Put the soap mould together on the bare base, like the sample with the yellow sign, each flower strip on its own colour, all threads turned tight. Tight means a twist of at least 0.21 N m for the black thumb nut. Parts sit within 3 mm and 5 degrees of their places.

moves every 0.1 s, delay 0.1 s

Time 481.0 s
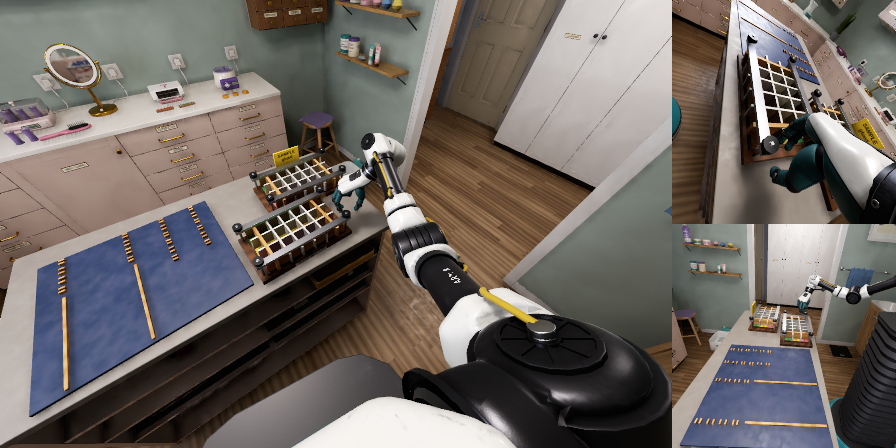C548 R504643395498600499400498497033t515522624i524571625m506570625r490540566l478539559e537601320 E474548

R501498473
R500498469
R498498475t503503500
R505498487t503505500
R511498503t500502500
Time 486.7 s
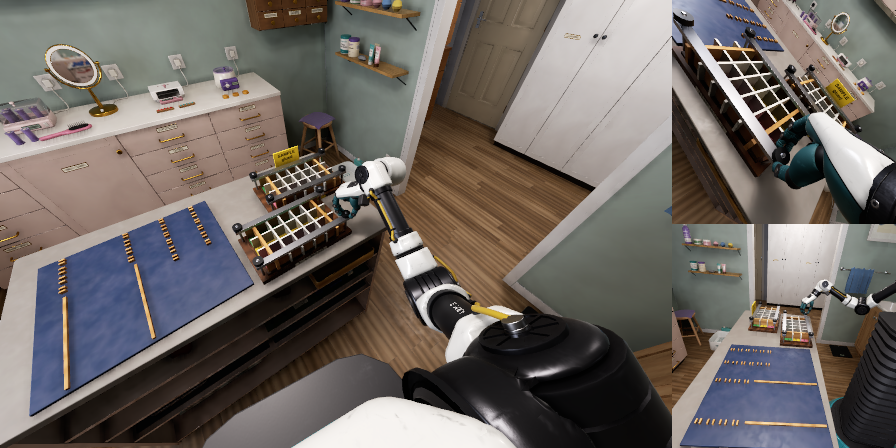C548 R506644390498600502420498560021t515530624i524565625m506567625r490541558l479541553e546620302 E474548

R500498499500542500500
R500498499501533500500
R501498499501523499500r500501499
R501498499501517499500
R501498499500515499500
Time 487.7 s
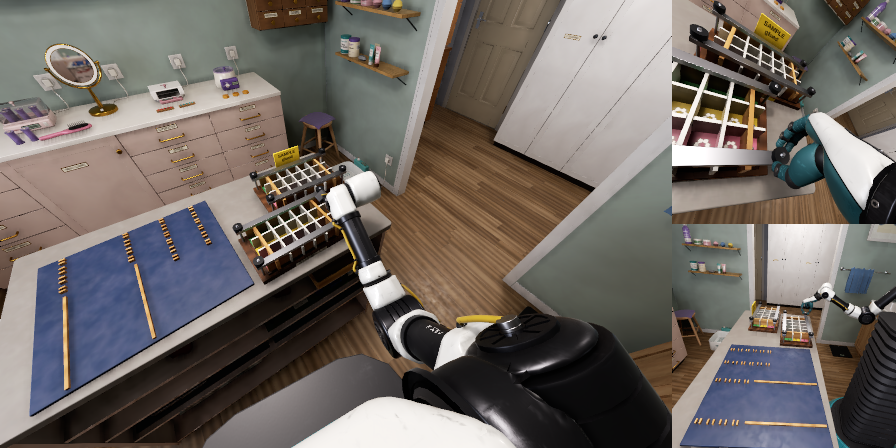C548 R506644390500600503487497599020t516530624i524565625m506566625r490543556l478541551e530625293 E474548

R502497499500514499500
R502497499500509499500
hold
hold
hold
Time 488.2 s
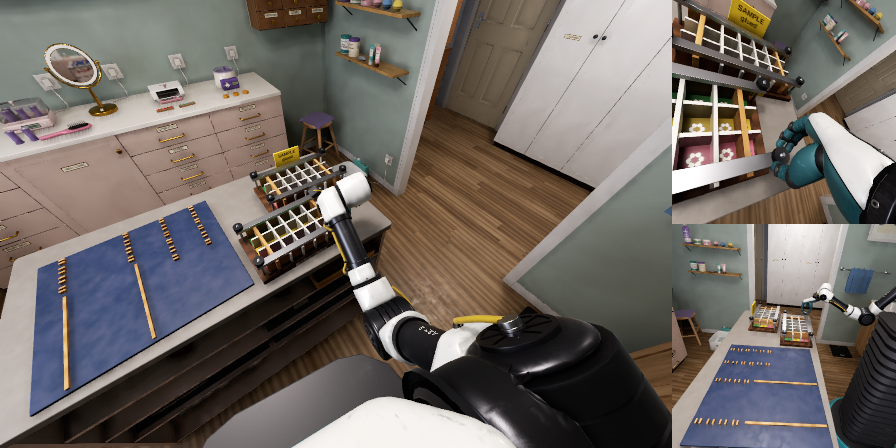C548 R506644390500600503502497600020t516530624i524565625m506566625r490543556l478541551e527625292 E474548

hold
R502498499500506499500
R502498499500511499500t500525491
R502498499500514499500
R502498499500514499500
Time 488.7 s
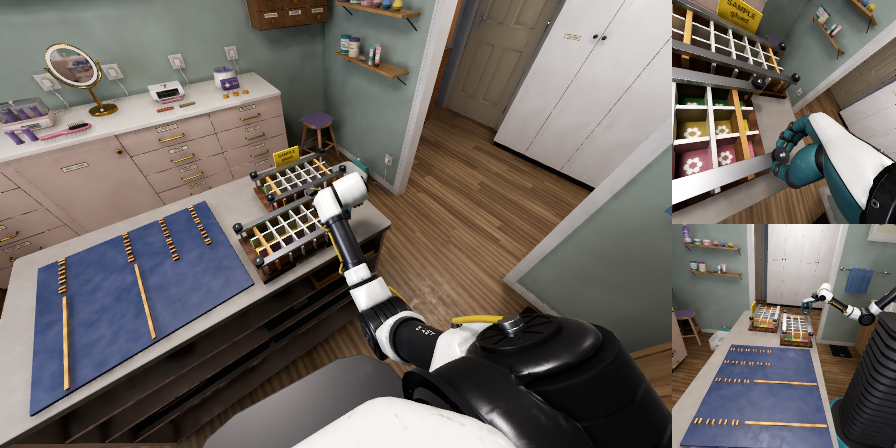C548 R506644390500600503513497599020t516530624i524565625m506566625r490543556l478541551e524625292 E474548

R502497498500515499500
R502497498500515500500
R502498498500515500500
R503498498500514499500
R503497498500509499500
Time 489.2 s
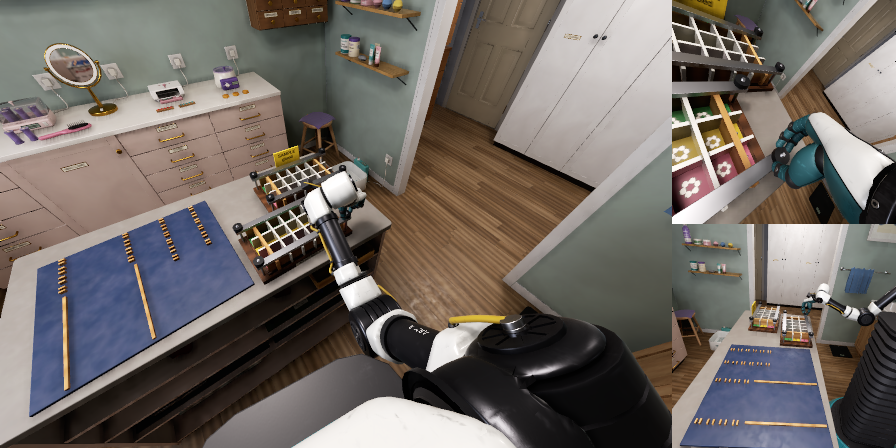C548 R506644390501600503537497593020t515530624i524565625m506566625r490543556l478541551e519623293 E474548

hold
hold
R503498498499506499500
R503498498499511499500
R502498498500514499500t500526490i498489497
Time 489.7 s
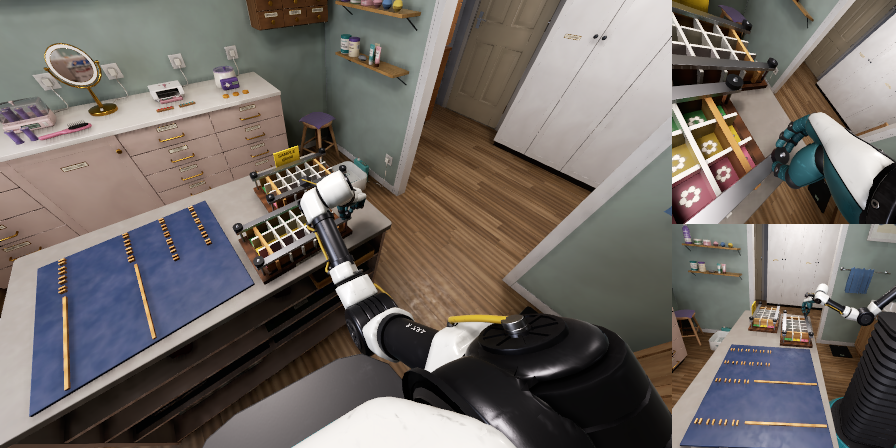C548 R506644390501600503545497589020t515530624i524565625m506566625r490543556l478541551e517622294 E474548

R502497498500515500500
R503497498500515500500
R503498498499515500500
R503498497499515499500
R503498497499514499500
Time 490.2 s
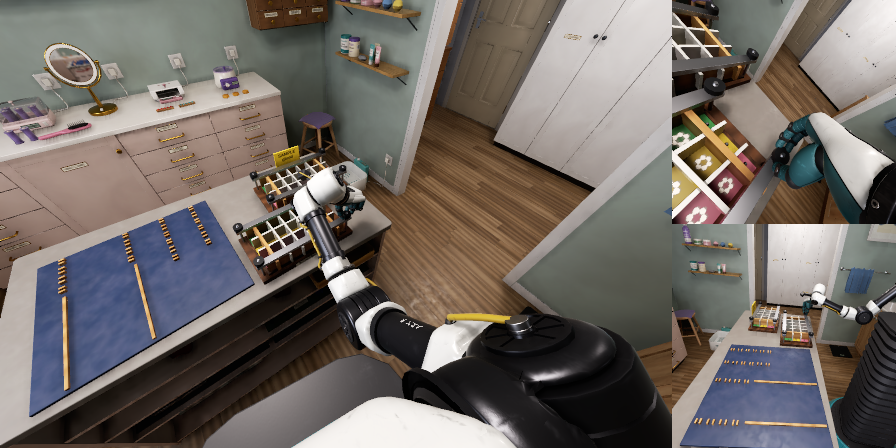C548 R506644390501600503565497576020t514530624i524564625m506566625r490543556l478541551e513619296 E474548

R503498497500510499500
hold
hold
hold
R503498498499505499500
R503498498499511499500
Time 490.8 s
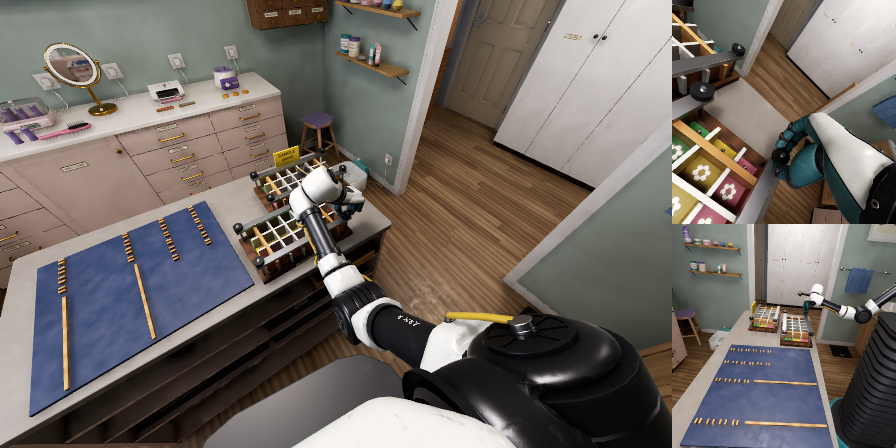C548 R506644390502600503571497570020t514530624i524564625m506566625r490543556l478541551e511618297 E474548

R503498498499514500500
R503497497499515500500
R503497497499515500500
R502498497500516499500
R502498497500515499500
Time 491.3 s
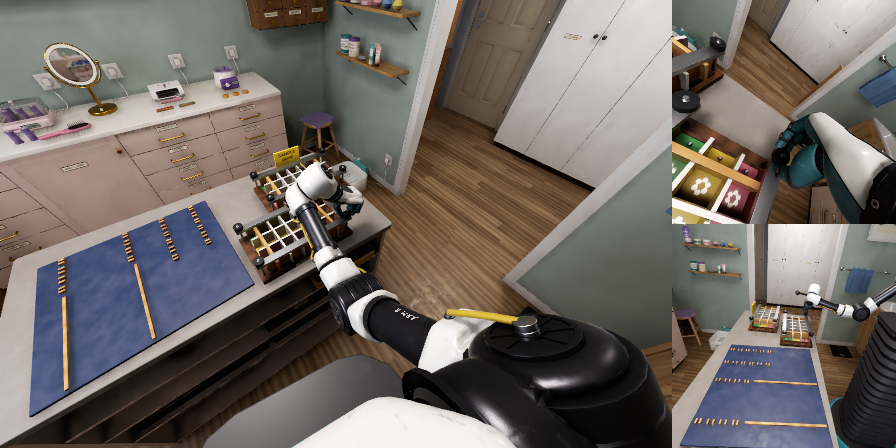C548 R506644390502600502585497553020t512530624i524563625m506566625r490543556l478541551e509614301 E474548

R502497497499514499500t505527490
R502497497499510500500
hold
hold
Rt507527490m500485493
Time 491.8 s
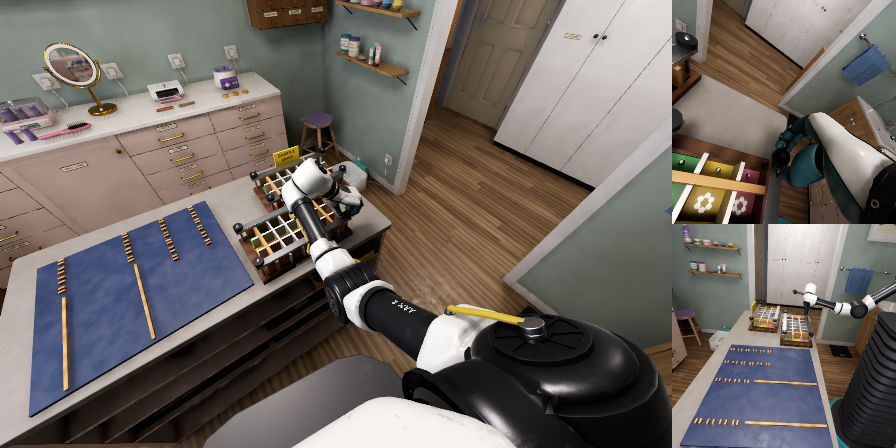C548 R506644390503600502592497538020t512530624i524563625m506566625r490543556l478541551e507611303 E474548

hold
hold
R502498497499504500500
R502497497499508500500
R502497497499511499500
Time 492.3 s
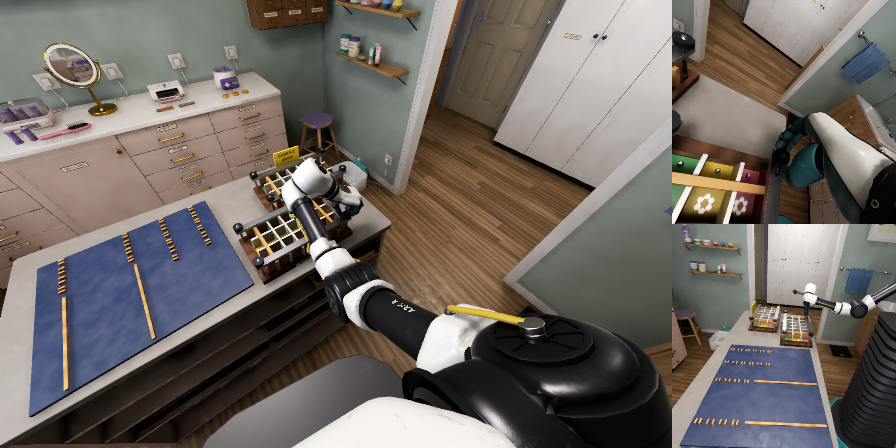C548 R506644390502600502594497535020t512530624i524563625m507566625r490543556l478541551e507610304 E474548

R502497496499511499500
R501497496499511500500t507527490
R502497496500511500500
hold
R501497496499504500500
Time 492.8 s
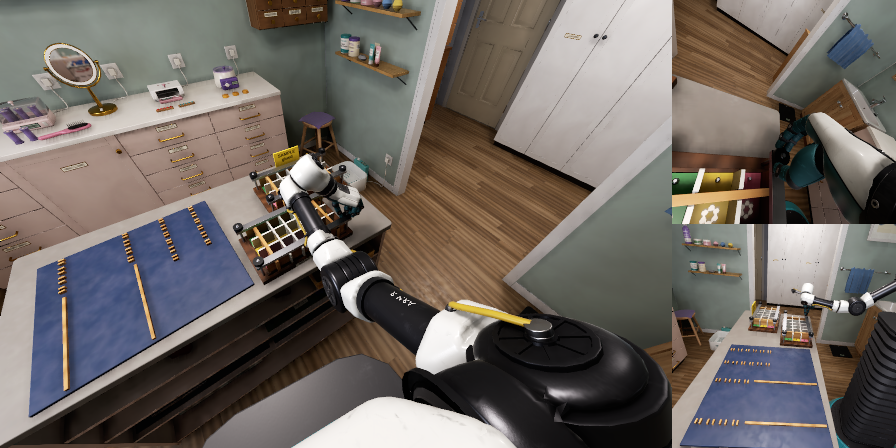C548 R506644389503600502598497519020t513530624i524563625m507566625r490543556l478541551e505607307 E474548

Rt508527490
R501497497499501500500
hold
R501497497500502500500
R501497497499506500500
R501497497499509500500
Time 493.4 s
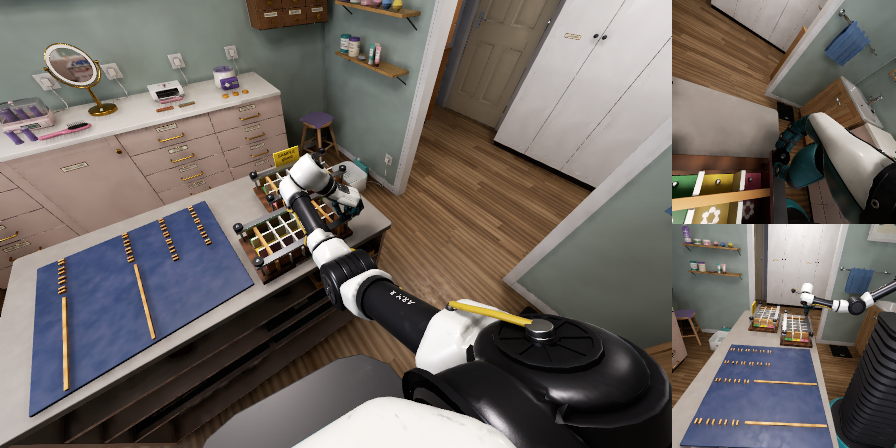C548 R506644389503600502598497518020t513530624i524563625m507566625r490543556l478541551e505606308 E474548

R501497497499511500500t508527490
R501497497499511500500
R500498497499511500500
R500498497499509500500
hold
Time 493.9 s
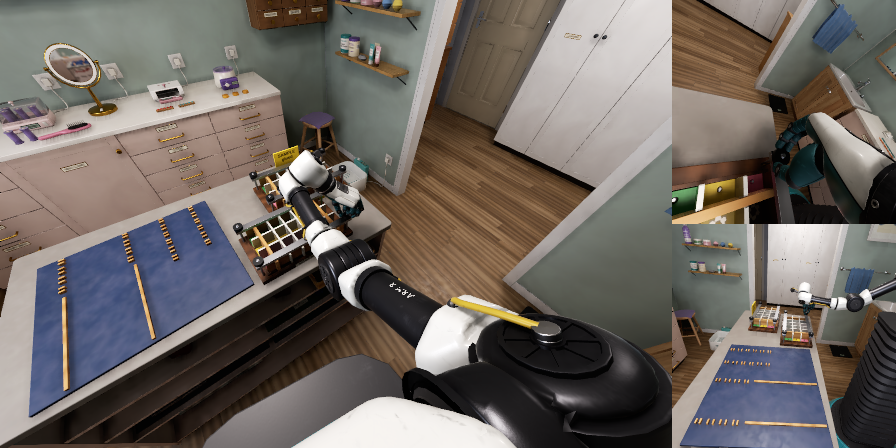C548 R506644390503600501600497502020t514530624i524563625m507567625r490543556l478541551e504600312 E474548

hold
Rt509527490m498484493
hold
Rt507520493i498493498m499487495
Rt502507498i499498499m501496498
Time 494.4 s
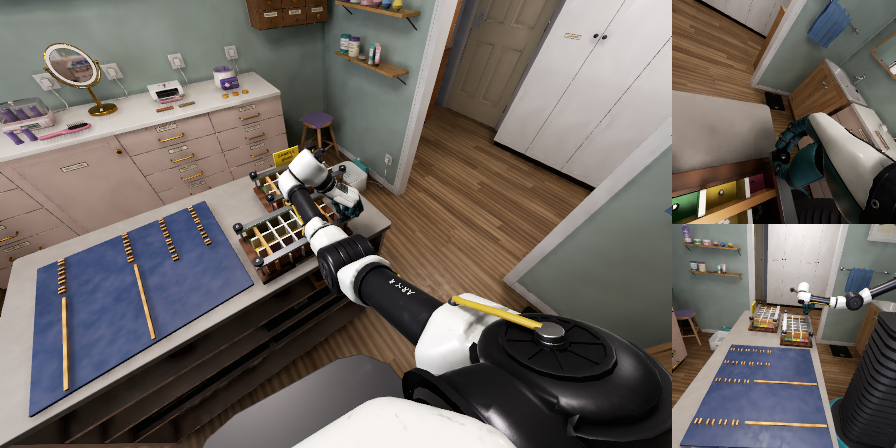C548 R506644390503600501600497499019t514530624i524563625m506567625r490543556l478541551e504600312 E474548

Rt499499500i500501500m501501500
R500498497t499497500i500503500m501503500
Rt500495500i500505500m500505500
R500498498500501500500t500493500i500507500m500506500r500500503l500499502
Rt501495500i500506500m499502500r500499504l500498505
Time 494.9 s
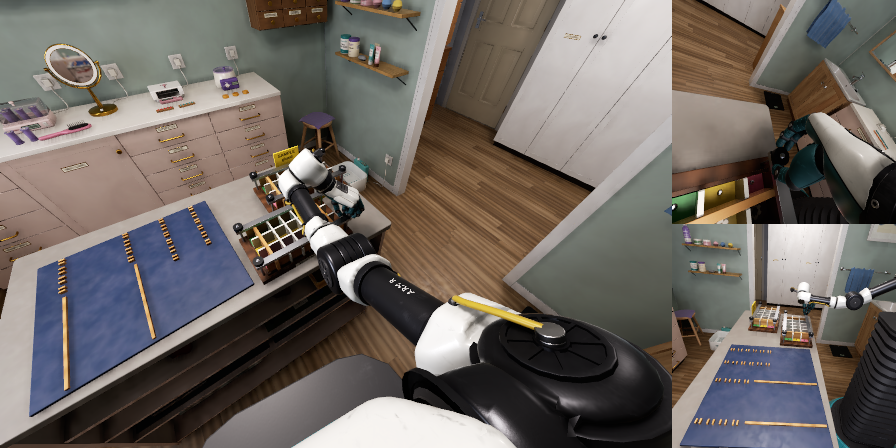C548 R506644390503600500600497498031t514524624i524569625m507572625r490543557l478541552e503600313 E474548

Rt501498500i500503500r500498507l500499504
Rr500499504
Rm500499500r500501503l501500502
Rr500500502
Rr500500502l500500502
Rl500500502
Rr500500501
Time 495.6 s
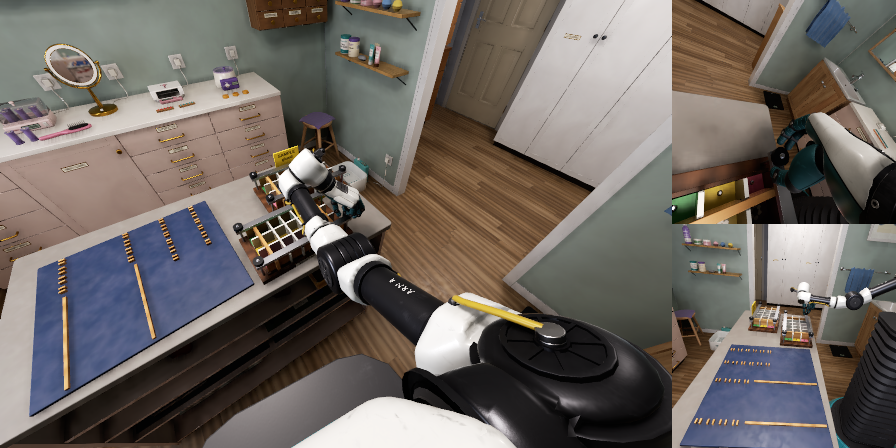C548 R506644390503600500600497498035t515522624i524572625m506572625r490541565l478540558e503600313 E474548

Rr500499501
Rl501499501
Rr500499501
hold
R500498498500490500500
R500498497500473500500
R500499496500459500500
R500498497500452500500
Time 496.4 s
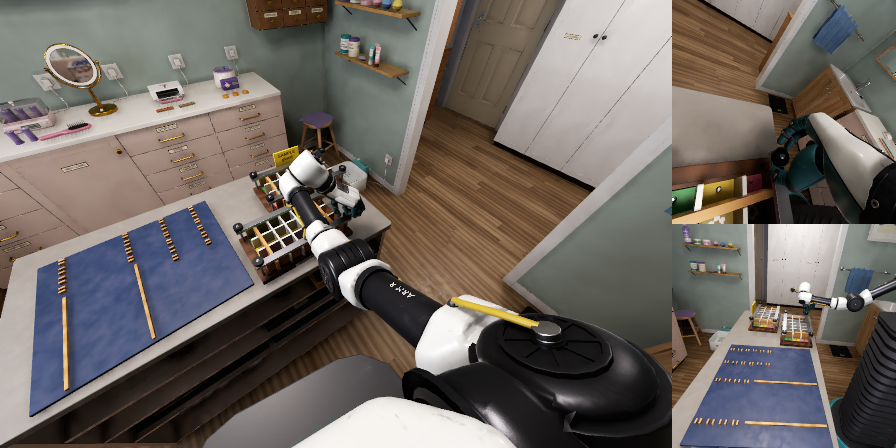C548 R506644389503600501598497519035t515522624i524572625m506572625r490540566l479539560e506608306 E474548

R500498498500451500500
R499498498500451499500
R499499498500461499500t500511500i500490500m500488500
R500498499500478499500
Rt500509500i499490500m500494500
